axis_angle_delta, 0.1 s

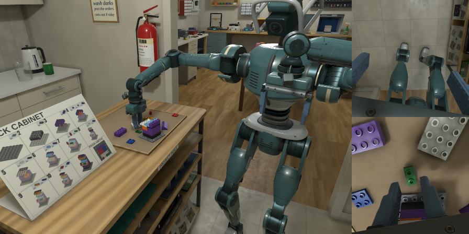R 396 -535 56, 0 0 -100, -98 -20 0, 28. L 393 140 302, 0 0 -100, 0 -100 0, 110. Base. Camera 1107 321 613, -69 -58 -43, -64 77 -1

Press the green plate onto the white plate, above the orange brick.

right position: 0.0 0.0 0.0; rotation: -0.55 -0.37 -0.75 0.1
left position: 0.0 0.0 0.0
base: 0.0 0.0 0.0
